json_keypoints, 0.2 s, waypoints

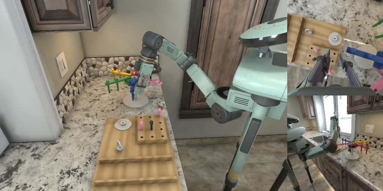R 617 216 217, 19 25 -95, 77 -64 -1, 30. Base. Camera 146 832 654, 49 -70 -52, -82 -57 -2
{"arm": {"points": [593.7, 186.3, 330.9, 597.8, 231.5, 217.1, 636.1, 199.9, 216.8]}, "base": [0.0, 0.0, 0.000]}

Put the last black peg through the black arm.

{"arm": {"points": [551.4, 203.2, 306.9, 558.0, 248.1, 193.1, 594.6, 214.6, 192.8]}}
